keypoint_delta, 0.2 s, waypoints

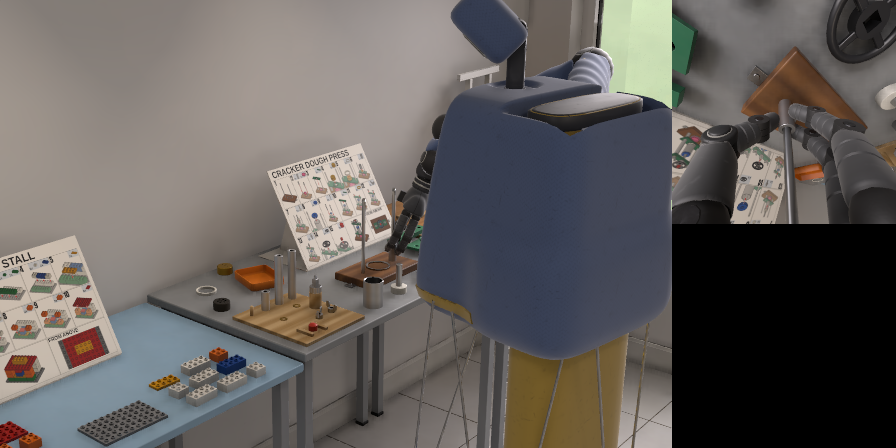R 166 1008 2816, -41 91 -4, -1 -5 -100, 10, tips 0 -16 176, 15 15 177, -15 16 179. Base. Camera 1815, 0 32 95, 100 0 0

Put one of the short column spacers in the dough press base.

R500500500500499490500500510t500510496i500493498m500489495 B500500500
